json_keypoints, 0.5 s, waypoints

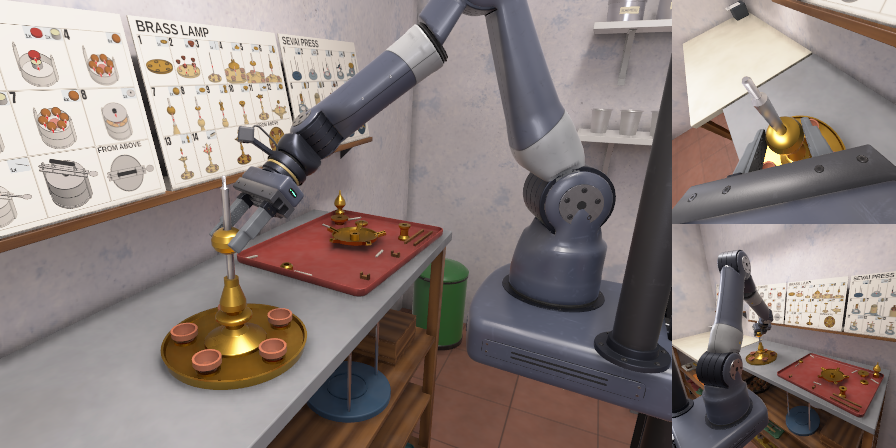R 484 351 188, 24 73 -64, 95 -30 0, 50. Base. Camera 1 829 427, 49 -81 -31, -85 -52 0
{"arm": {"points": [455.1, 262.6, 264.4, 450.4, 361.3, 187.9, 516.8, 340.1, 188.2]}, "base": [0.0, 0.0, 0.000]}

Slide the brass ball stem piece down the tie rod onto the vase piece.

{"arm": {"points": [455.0, 262.6, 221.2, 464.6, 356.7, 144.9, 502.4, 344.6, 145.0]}}
